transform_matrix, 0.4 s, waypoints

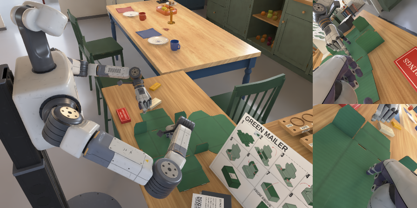R 509 -58 794, 1 0 -100, 7 100 0, 67, tips 17 -9 123, 15 102 125, 6 43 74, -10 40 66, -21 39 60. L 454 216 806, 0 -21 -98, 2 98 -21, 28, tips 16 -17 107, 16 -77 108, 6 -44 74, -10 -40 66, -22 -39 60. Base. Camera 123 -854 1700, 29 74 -60, 93 -38 -2
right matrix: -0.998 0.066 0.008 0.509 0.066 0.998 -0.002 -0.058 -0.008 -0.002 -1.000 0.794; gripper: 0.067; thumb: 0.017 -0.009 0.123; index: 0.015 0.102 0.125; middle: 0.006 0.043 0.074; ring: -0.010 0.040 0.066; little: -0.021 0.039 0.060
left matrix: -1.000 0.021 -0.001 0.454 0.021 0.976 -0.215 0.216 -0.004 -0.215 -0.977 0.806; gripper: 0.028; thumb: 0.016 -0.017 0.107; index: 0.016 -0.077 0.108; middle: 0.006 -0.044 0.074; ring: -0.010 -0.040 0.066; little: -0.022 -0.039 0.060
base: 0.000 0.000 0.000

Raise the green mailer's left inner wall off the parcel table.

right matrix: -0.998 0.068 -0.001 0.507 0.068 0.997 -0.034 -0.062 -0.001 -0.034 -0.999 0.781; gripper: 0.052; thumb: 0.019 -0.007 0.123; index: 0.015 0.092 0.127; middle: 0.006 0.044 0.075; ring: -0.010 0.041 0.067
left matrix: -1.000 0.021 -0.001 0.455 0.021 0.978 -0.210 0.212 -0.004 -0.210 -0.978 0.780; thumb: 0.017 -0.017 0.106; middle: 0.006 -0.044 0.075; little: -0.021 -0.039 0.060
